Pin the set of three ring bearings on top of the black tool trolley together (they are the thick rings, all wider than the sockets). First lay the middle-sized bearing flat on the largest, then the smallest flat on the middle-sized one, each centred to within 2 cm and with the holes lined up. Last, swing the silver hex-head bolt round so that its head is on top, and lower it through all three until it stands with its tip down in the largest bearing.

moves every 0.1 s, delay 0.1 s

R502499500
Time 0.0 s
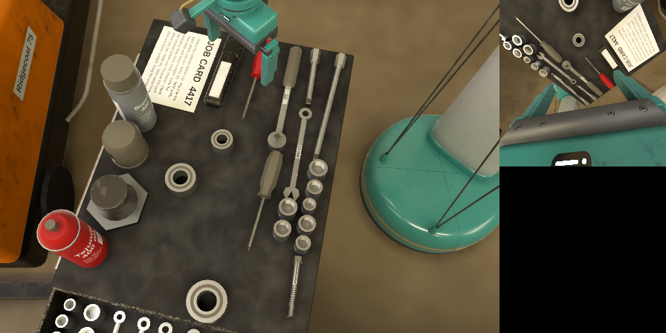C567 R495651361500600500429500571110e532594400

R502502500
R502509500e499510500
R502517500e499519500
R502522500e499524500
R501522500e499523500
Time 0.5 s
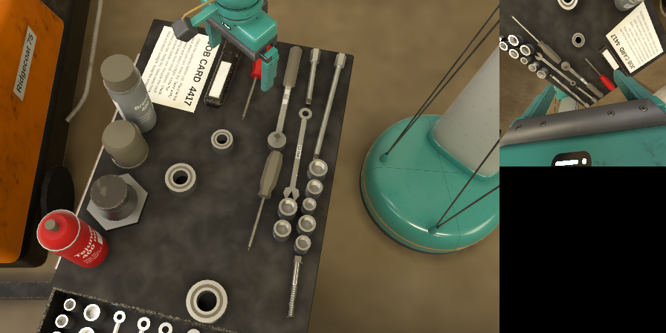C567 R495658361500600500429500571110e532600400

R502518500e499520500
R502511500
hold
hold
R502499500
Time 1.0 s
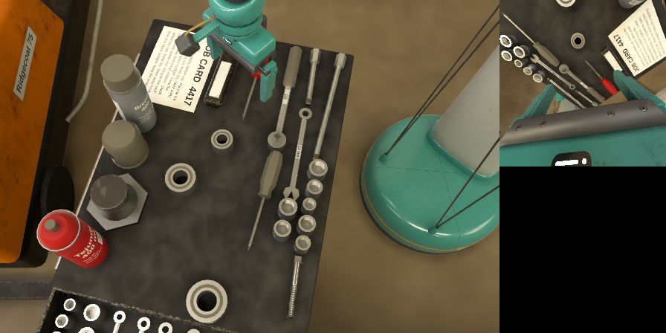C567 R495664361500600500429500571110e532606400

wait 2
R496503492497499502474
R489507484493498504500
R483511477489497506500
R478514472486496508500
R475516470485497510500
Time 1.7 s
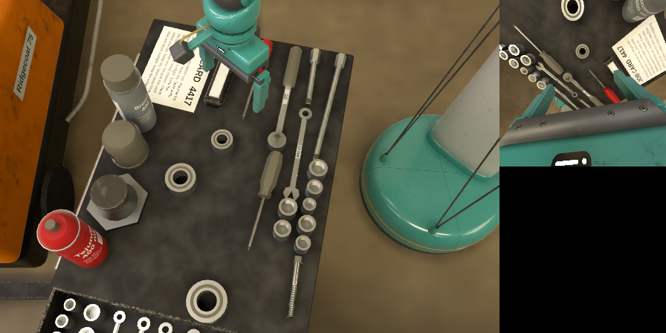C567 R489668354495599489427504568091e531610400

R474516470484497511500
R476517471485498511500
R477518474486499511500
R478518476487500512500e507561486
R480520480489500511500e511560483
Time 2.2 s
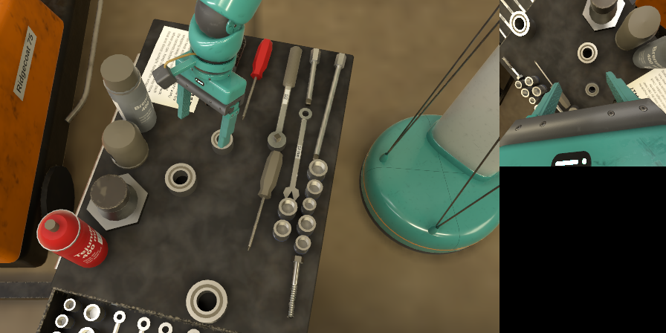C567 R475677339479591464423508563084e531628398

R479524480489502512500e513556482
R479531482489503513500e516553485
R483529485491503513500e517548483
R489524490494502511500e517541483
R493520494496502508500e514533485
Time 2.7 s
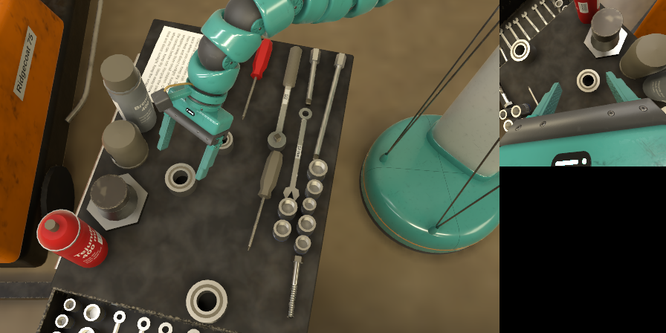C567 R466690330462577450423503564084e539653389

R496514498498502505500e510524487
R499508499499501503500e507515492
R501503499
R501500500500501501500
hold
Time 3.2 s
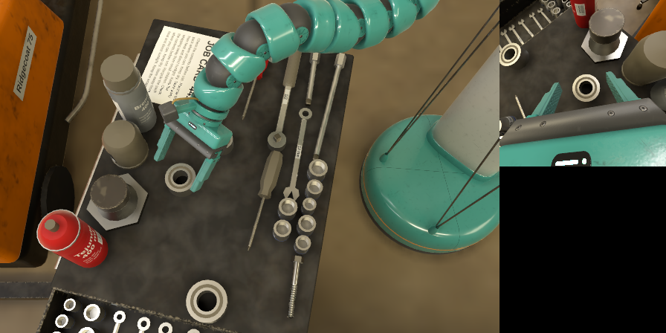C567 R464696329456573448424500565084e542660385

hold
hold
hold
R503499500
R503498500
hold
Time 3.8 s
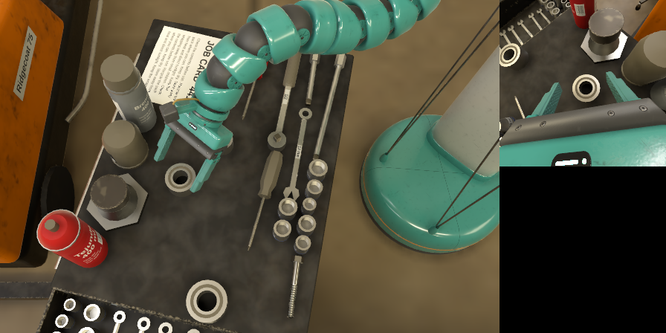C567 R464696329455573449425500566084e543660384

hold
R502501500
R501513500e501513496
R501524500e502523493
R501525500e502524494
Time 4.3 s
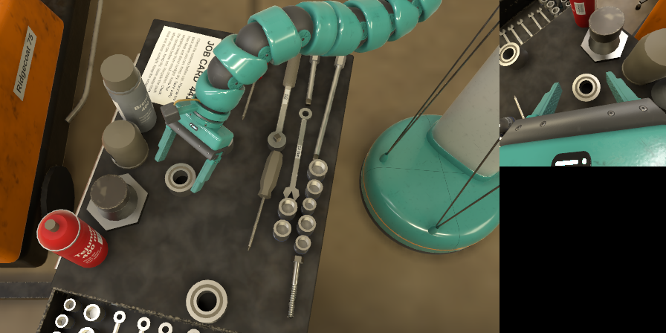C567 R464700328455573448425500566084e543665382

R501517501e502516498
R501508501e501508500
R502501499
hold
R501499500500500500463
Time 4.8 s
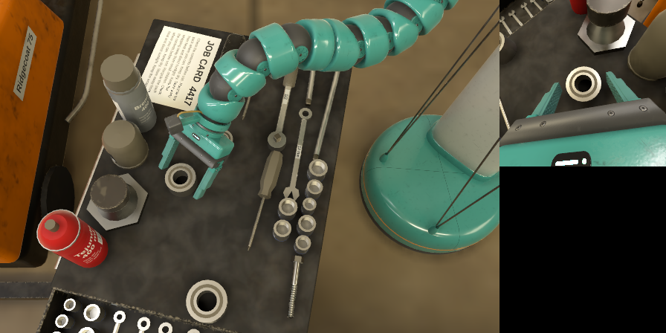C567 R464706329455573448425500566084e544670382

hold
hold
hold
hold
R502498500
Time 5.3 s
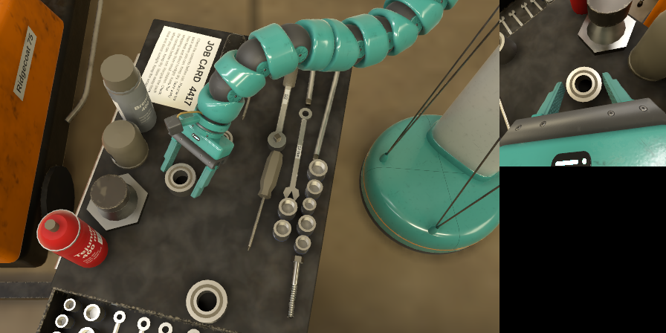C567 R464706329455573448425500566059e544669382

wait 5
R502497500
hold
hold
R501498500500500501500
R501495500
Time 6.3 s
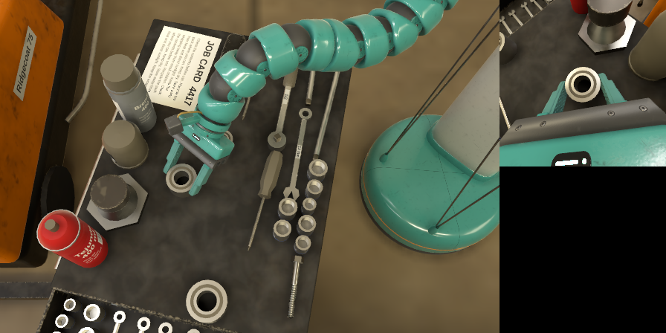C567 R464706328455573449425500566059e544669381

R502484500
R502472498
R502467488
R504468476
R506479462500501500500
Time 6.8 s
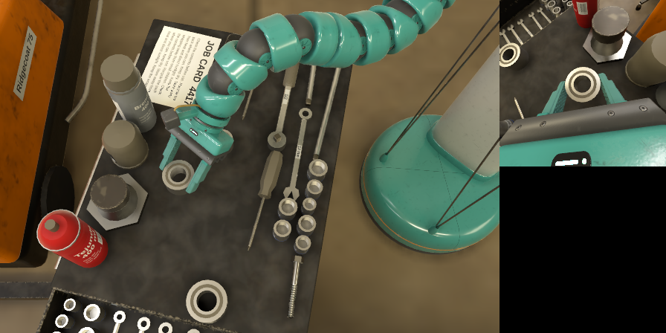C567 R464695324455573449425500566059e543662379

R508489451500502500500
R512498446500502500500
R513498446499502501500
R517500446499502501500
R519500447500502501500
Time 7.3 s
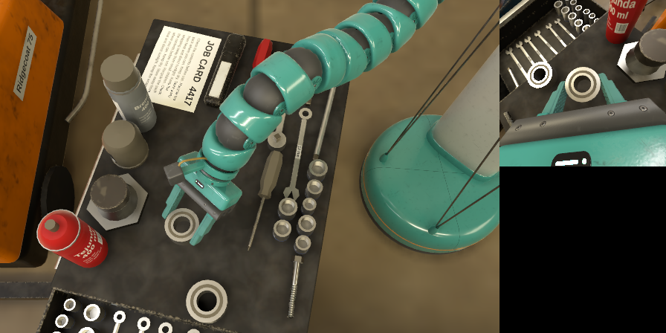C567 R469693296453573451427500569059e541654365

R520501450500502500500
R520500453499502500500
R518499463
R514498474
R510499485
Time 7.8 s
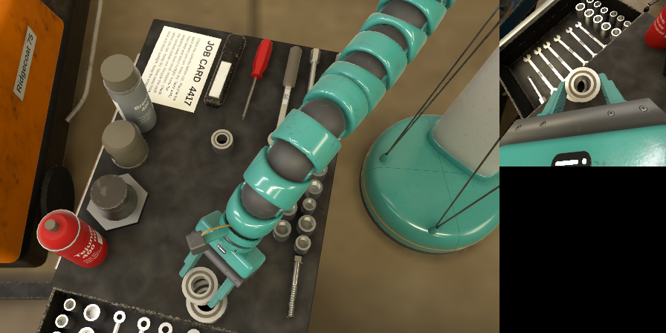C567 R478694274452573451429500570059e544646349

R506499491
R504498496500501501500
hold
hold
R501498500
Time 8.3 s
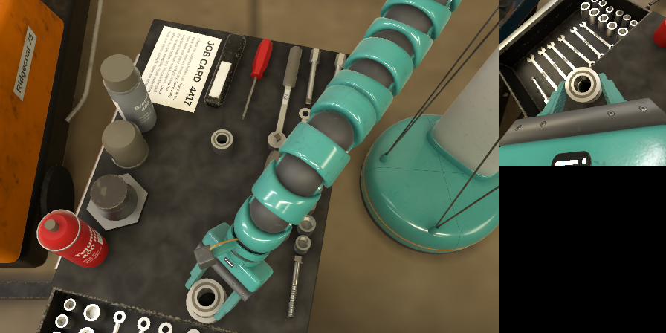C567 R479694271451573452430500571059e545646347

R501499500
R502504499
R502509499
R501509500
R501506501500500500521
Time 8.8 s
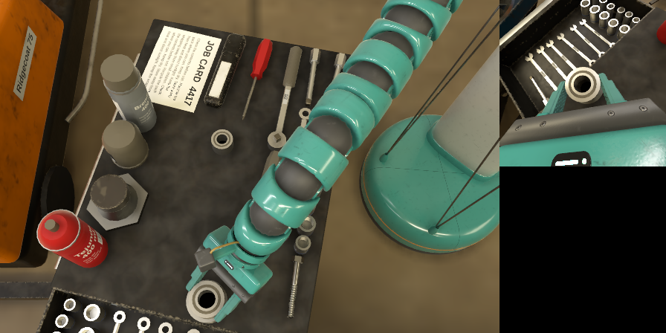C567 R479698271451573452430500571059e545647346

R501503501
hold
hold
R502498501
hold
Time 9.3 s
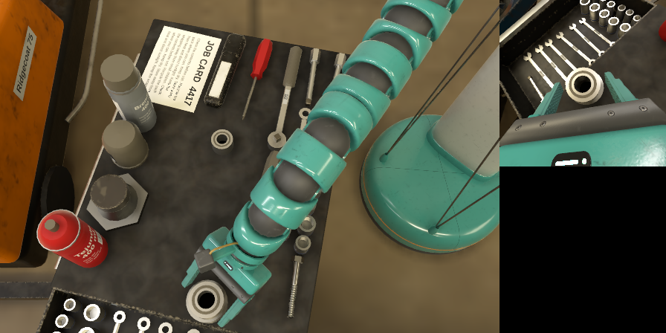C567 R479698271451573452430500571080e544648346

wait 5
R501500501
hold
hold
hold
R502488501e497490501
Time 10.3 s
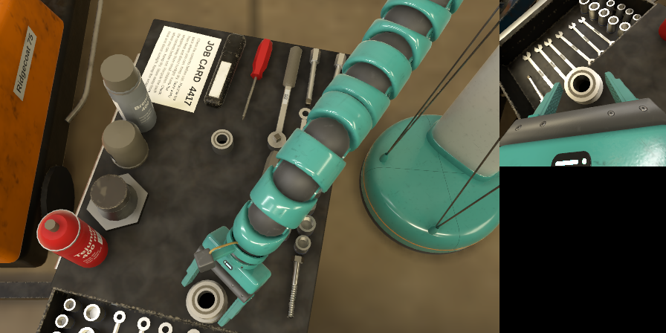C567 R479699271451573452430500571080e544648347

R501478504
R499476516
R497482527500499500488
R495490540
R495497547501499499500
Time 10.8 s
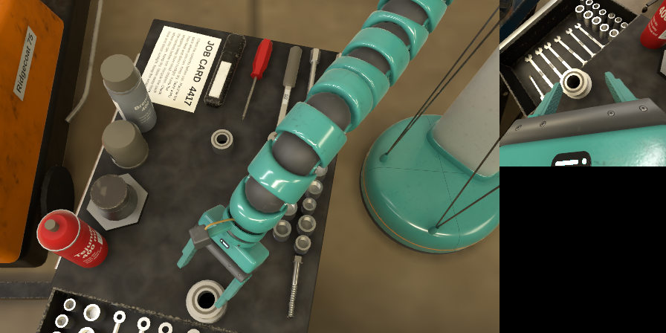C567 R477690282451573452429500571072e545649355

R496502552
R497504552
R500505552
R502505552501500500500
R504506553
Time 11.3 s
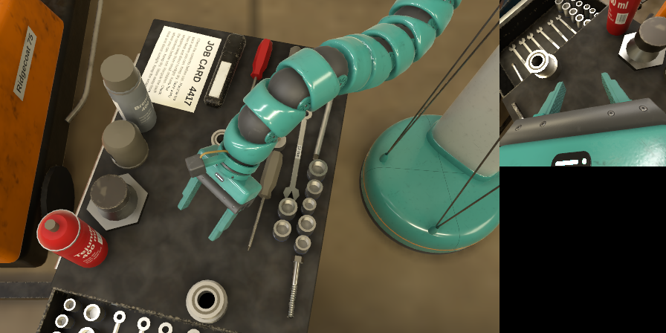C567 R476691310452574452429500570068e553660367

R506506552501500499500
R507506549
R508506545502500499500e510510504
R511507544
R512504543
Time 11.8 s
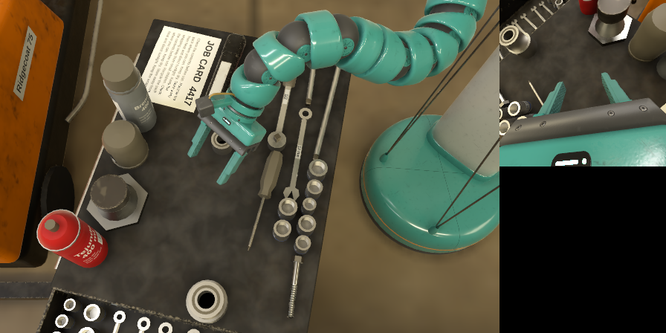C567 R479695335454575453429500570068e561665370

R511502537501499500500
R511502527
R508502517
R505501511
R504501506
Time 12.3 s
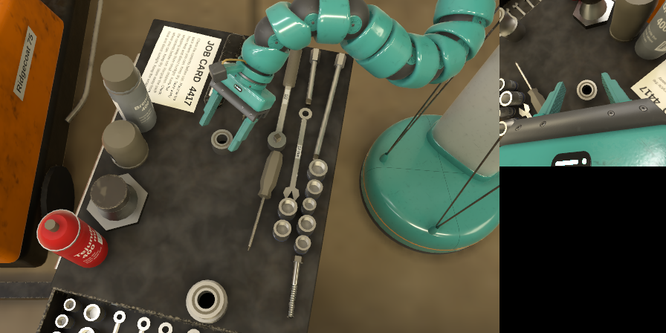C567 R483696349454575452428500569068e564667372

Re495512505
hold
hold
R501501500
R501512500
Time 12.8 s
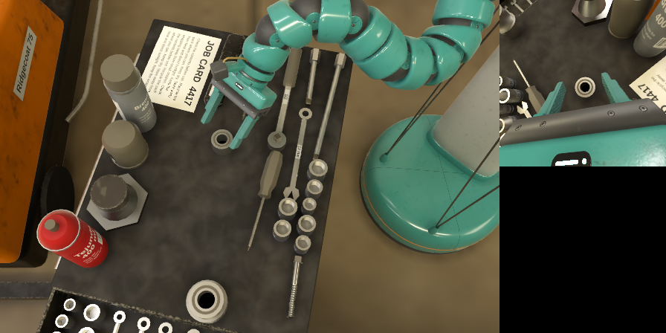C567 R483696350454575453428500569068e563670373

R501523500
R501524500
R502518500
R503509499
R502502499
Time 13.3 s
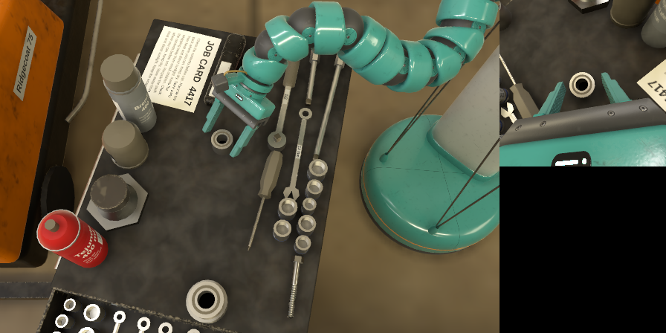C567 R483706349454575453428500569068e565676375

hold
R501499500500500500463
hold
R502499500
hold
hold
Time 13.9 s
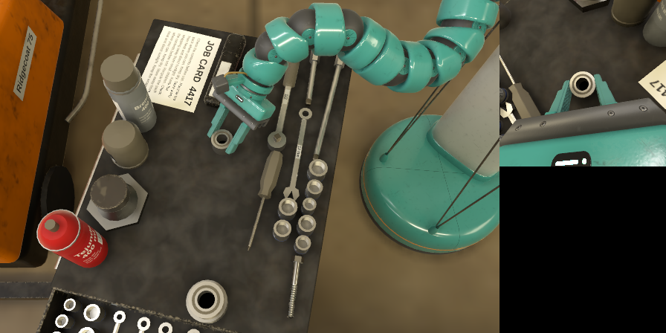C567 R483707349454575453428500569042e565676375

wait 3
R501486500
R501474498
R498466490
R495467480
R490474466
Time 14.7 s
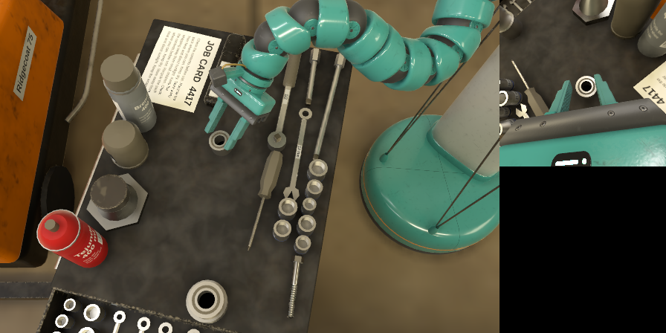C567 R482695345454575453428500570043e561669372

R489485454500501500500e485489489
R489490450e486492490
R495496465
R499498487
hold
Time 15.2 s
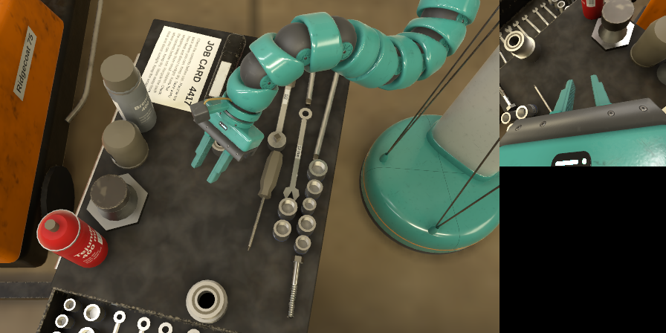C567 R477690327454576454429500570031e556664368

R502499500500500500537
R503500506
R505504517500499500500
R507507528
R509508534500499501500
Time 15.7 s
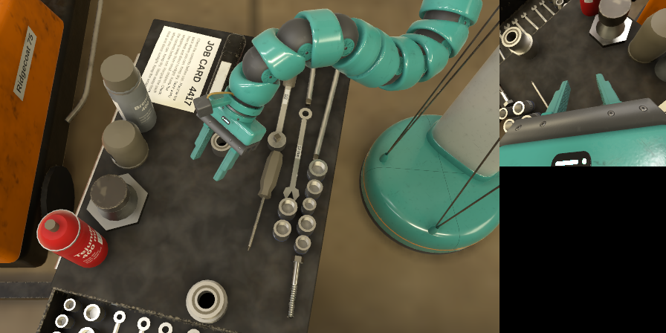C567 R479692333455576453428500570068e558667369

R510509532500499501500
R509508525500499500500
R505504516
R504502510
R504502505
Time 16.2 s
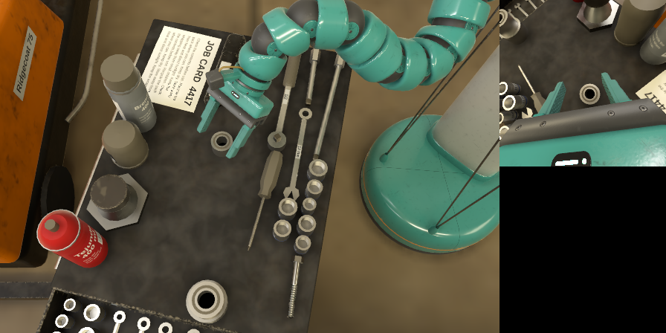C567 R482696345455575452427500569068e561671373

hold
hold
R501499501
R502499505
R504499508
R504499507
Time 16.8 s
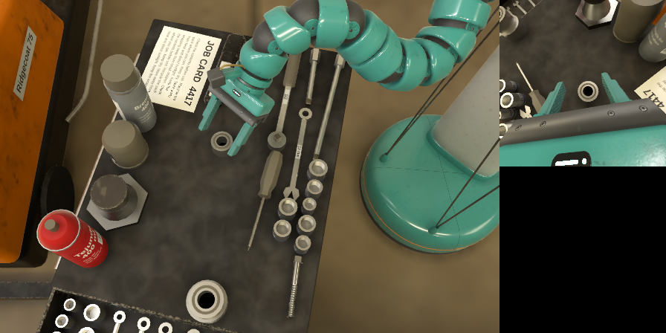C567 R483696347455575452427500569068e561672374

R503498505500501500500
R502499503
R502499501
hold
hold
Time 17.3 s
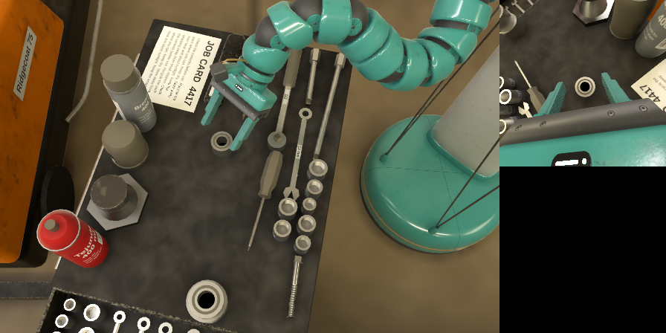C567 R483696349454575453428500569068e562672374

R501513500
R500525500
R501525500
R501516500
R501508500500500500500
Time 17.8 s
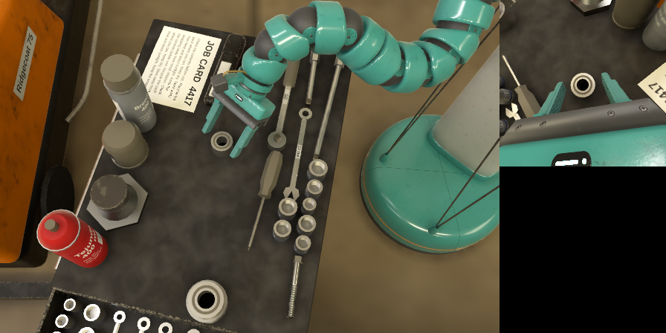C567 R483706348454575453428500569068e564678376

hold
hold
R502499500500500500463
hold
hold
hold
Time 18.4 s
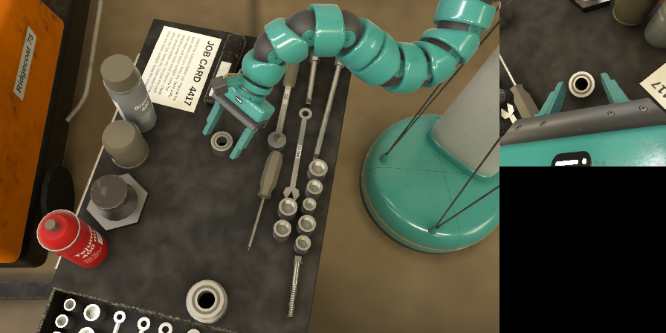C567 R483706348455576453428500569045e564678376

hold
R502499500
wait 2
R502487499e497490497
R501475498e494482495
R498466491
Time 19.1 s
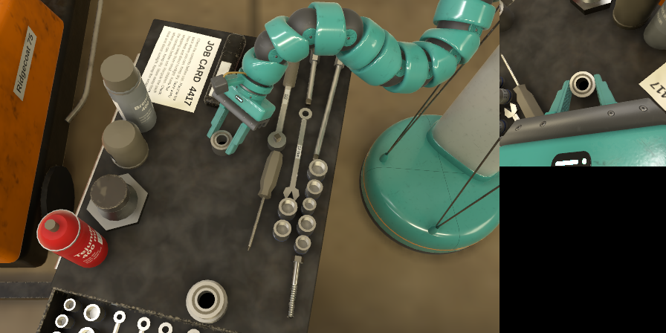C567 R483702348455576453428500569042e563675375

R494465481
R491473466
R489484455
R489489450
R492493449499501501500
